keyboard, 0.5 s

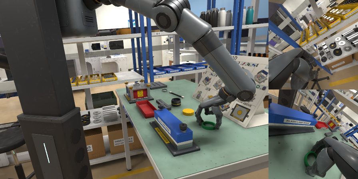R 286 360 641, 0 100 0, -70 0 72, 49, tips 17 12 123, 26 77 125, 6 78 125, -13 40 60. L -591 289 1116, 1 100 0, 46 -1 -89, 12, tips 16 -32 123, 25 -61 124, 6 -61 125, -13 -40 67. Base. Camera 377, -2 28 96, 100 8 0

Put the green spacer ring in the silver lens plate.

R> a11 r64 w23 i1 e4 j1 x15 ring 0 1 -2
